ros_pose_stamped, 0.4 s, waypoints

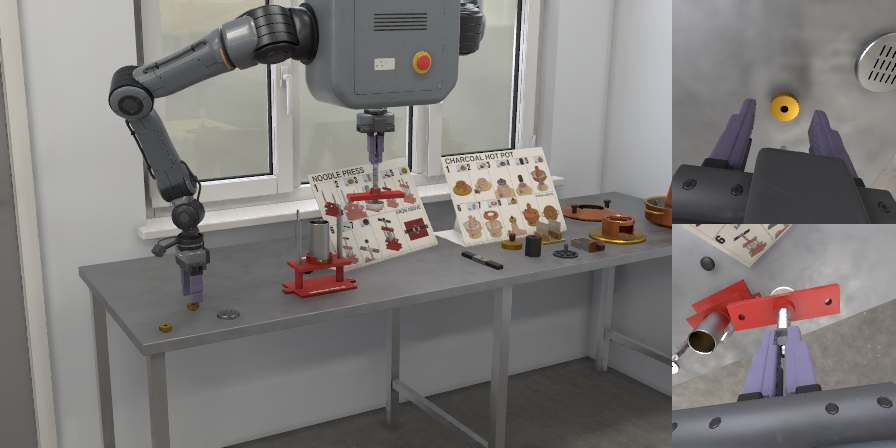R 325 -185 1100, 0 -1 -100, -24 -97 1, 10. L 308 358 801, 0 0 -100, -100 -1 0, 54. Base. Camera -1715 1017 1529, 86 -45 -25, -47 -88 0
right_pose: {position: {x: 0.3252, y: -0.1851, z: 1.1000}, orientation: {x: 0.993, y: -0.120, z: -0.002, w: 0.004}}
right_gripper: {position: 0.0097}
left_pose: {position: {x: 0.3078, y: 0.3584, z: 0.8013}, orientation: {x: 0.710, y: -0.704, z: 0.001, w: 0.002}}
left_gripper: {position: 0.0536}
base: {forward: 0.0000, left: 0.0000, turn_left: 0.000}

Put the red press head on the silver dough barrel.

right_pose: {position: {x: 0.3514, y: -0.0940, z: 1.1367}, orientation: {x: 0.998, y: -0.060, z: 0.003, w: -0.002}}
right_gripper: {position: 0.0001}
left_pose: {position: {x: 0.3081, y: 0.3587, z: 0.8016}, orientation: {x: 0.710, y: -0.704, z: 0.001, w: 0.001}}
base: {forward: -0.0002, left: 0.0000, turn_left: 0.000}
